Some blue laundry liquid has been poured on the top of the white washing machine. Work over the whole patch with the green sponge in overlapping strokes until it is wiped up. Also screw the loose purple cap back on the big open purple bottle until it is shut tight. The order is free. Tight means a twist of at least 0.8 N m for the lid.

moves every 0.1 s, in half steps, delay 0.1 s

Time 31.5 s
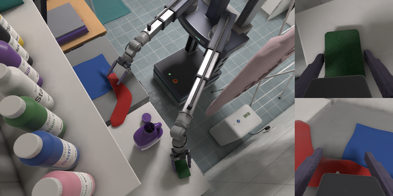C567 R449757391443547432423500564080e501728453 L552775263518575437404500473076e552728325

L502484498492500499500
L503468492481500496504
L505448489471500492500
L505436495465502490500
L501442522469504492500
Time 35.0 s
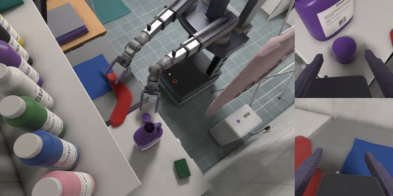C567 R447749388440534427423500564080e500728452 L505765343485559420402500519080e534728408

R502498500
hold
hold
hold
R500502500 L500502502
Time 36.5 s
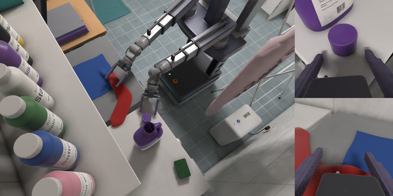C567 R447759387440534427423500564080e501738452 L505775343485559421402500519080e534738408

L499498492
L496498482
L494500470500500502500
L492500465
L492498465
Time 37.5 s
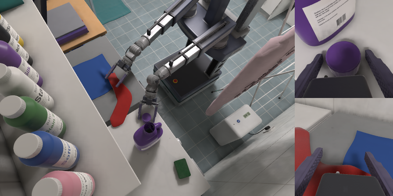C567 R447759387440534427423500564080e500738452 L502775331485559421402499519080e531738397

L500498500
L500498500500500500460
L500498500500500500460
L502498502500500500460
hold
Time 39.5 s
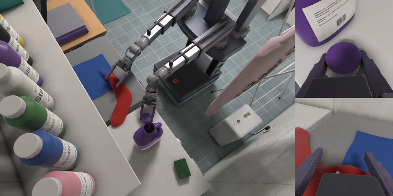C567 R447759387440534427423500564080e500738452 L502775331485559421402499519056e531738397

hold
hold
L500498500500500500500
hold
R500496500 L500496500
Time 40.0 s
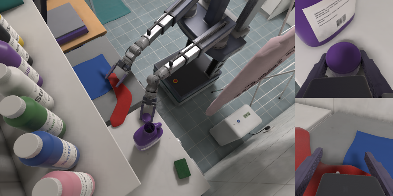C567 R447759387440534427423500564080e500738452 L502775331485559421402500519056e531738397

R500490500e500492500 L500490502e500492500
R502480502e500482500 L500480502e500482500
R502468502e502470500 L502468502e500470500
R502458502e500462500 L502458502e500462500
R500448500e500456500 L500448502e500456502
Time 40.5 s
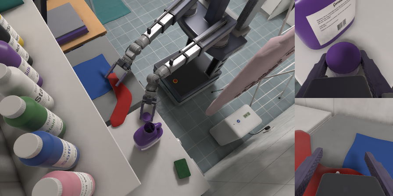C567 R447755387440534427423500564080e501735452 L502771331485559421402500519056e531735397

R500440502e500452502 L500440500e501452504
R500436502e502452502 L500436500e501452506
R500438502e502452502 L500438502e501452504
R500444500e500452500 L500442502e500452502
R500444500e500452500 L500442502e500452502
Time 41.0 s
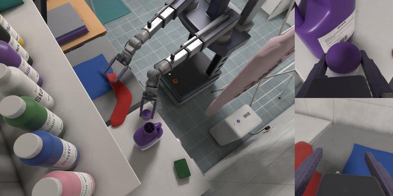C567 R447742387440532427423500564080e501723453 L502758331484557420402500519056e531723398

R500444502e500452500 L500444500e500452500
R500444502e500452502 L500442500e500452500
R500444502e500452500 L500444500e500452500
R500444500e500452500 L500444502e500452500
R500444502e500452500 L500444502e500452502
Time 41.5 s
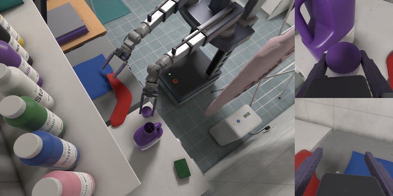C567 R447730387440533427423500564080e501710453 L502745331484558420402500519056e531710398

R500442502e502452500 L500440502e500452502
R500444502e502452502 L502442502e500452502
R500446502e500452500 L502444502e500452500
R502444500e500452500 L500444500e500452500
R502444502e502452500 L500442500e500452500
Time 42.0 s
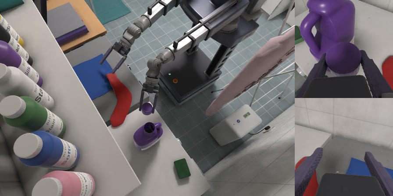C567 R447717387440533427423500564080e501698453 L502733331484557420402500519056e531698398

R500444502e500452500 L500444500e500452500
R500444502e500452500 L500444502e500452500
R500444500e500452500 L500444502e500452500
R500446500e500452500 L500444502e500452502
R500450502e500452500 L500448502e500452498
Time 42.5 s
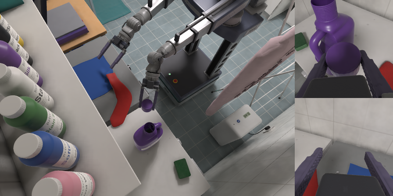C567 R447706387440533427423500564080e501685453 L502721331484558420402500519056e531685398

R500458502e500454498 L500458502e499454496
R500468502e500466498 L502468500e499466496
R500482500e500482500 L502482500e500482498
hold
hold
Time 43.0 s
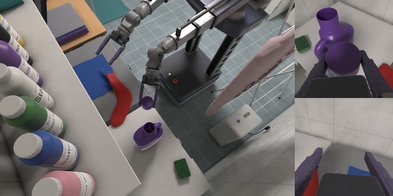C567 R447697387440534427423500564080e500675452 L502713331485559421402500519056e531675397

L500498502
R502496502
hold
R502498504 L500496500
R505516509507500495500 L499488492494492501500
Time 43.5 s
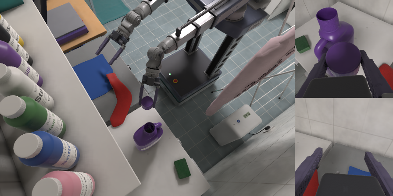C567 R447697387440534427423500564080e501676452 L502713331485559421402500519056e531676397

R514538518517500488500 L499476478488480502500
R524564529527500478500 L499462462480466501500
R531582540535500471500 L500448450474456499500
R531580540535500471500 L499440444469450498500
R527564535529500476500 L499436446469448498500
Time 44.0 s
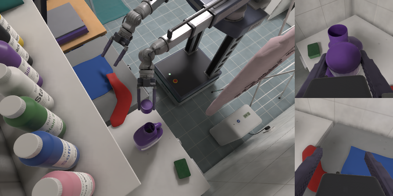C567 R452711394447556436423500564080e501676453 L502705323505547412400500494056e521676394

R517538520518500486500 L498448452475450495500
L497460460483450494500
R502502502502500498500 L496476466491450495500
L494486470496448499500
R500498502 L496492472498450498500
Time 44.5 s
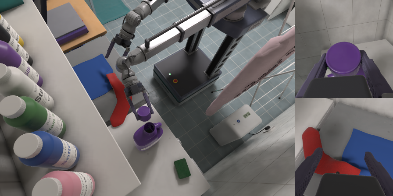C567 R455717397453567442423500563080e501676452 L501696312545532417412500453056e496676381

L501496474500452500500
L513502472502458502500
L527508472504464503500
L535510473505474505500
L532510480505482505500
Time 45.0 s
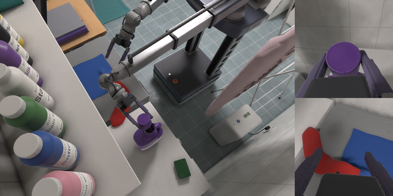C567 R455718397453567443423500563080e501676452 L504697305571534439435500424056e479676361

L523506489502488504500
hold
hold
L500496502
hold
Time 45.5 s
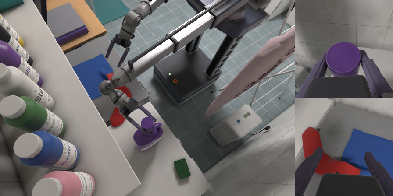C567 R455718397453567443423500563080e501676452 L507698302575536444440500420056e480676354

hold
hold
hold
hold
L502498502
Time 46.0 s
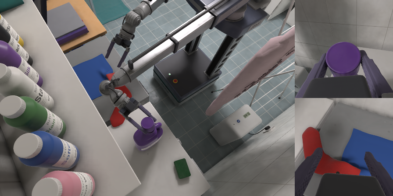C567 R455718397453567442423500563080e501676452 L507698302575536444440500420056e480676354

L502504504502500502500
L504508503503500506500
L504510503505500505500
L504512501505500505500
L502512502505500505500
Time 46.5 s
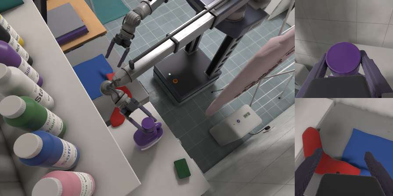C567 R455718397453567442423500563080e501676452 L508700302574539445440500420056e481676353

L502510500503500506500
L504506499502500504500
L506504499502500504500
L506502497
L506502497500500502500
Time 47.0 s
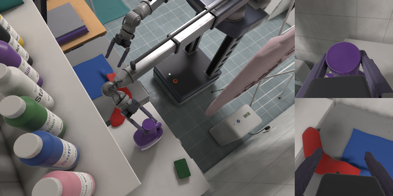C567 R455718397453567443423500563080e501676452 L508703302572544446440500420056e482676352

L504502499502500504500
L504506501502500504500
L502508502503500506500
L502510500505500505500
L502510500505500505500
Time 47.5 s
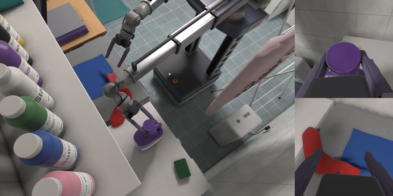C567 R455718397453567442423500563080e501676452 L509705302571547447440500420056e483676352

L502510502505500505500
L502510502503500506500
L502510502505500505500
L502510502505500505500
L502510502505500505500
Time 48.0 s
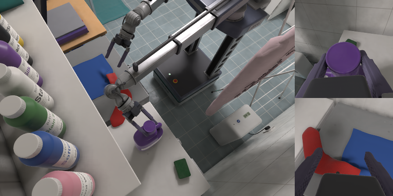C567 R455718397453567442423500563080e501676452 L509709301568552449440500420056e485676350

L502510502503500506500
L502510502505500507500
L502510502505500505500
L502512500505500507500
L502510500505500507500
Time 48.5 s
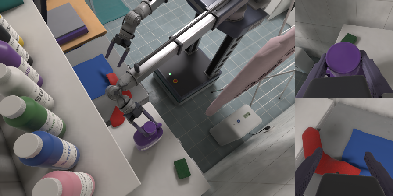C567 R455718397453567442423500563080e501676452 L509712302566558451440500420056e486676349

L502508502
L500498502500500498500
hold
hold
L502498500
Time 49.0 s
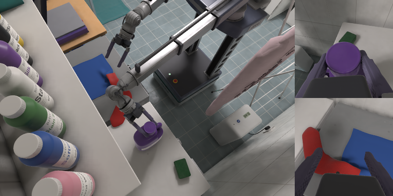C567 R455717397453567442423500563080e501676452 L509713302564559451440500420056e487676349

L502498500500500500500
hold
L502500502
L502502502502500502500
L502504500504504501500
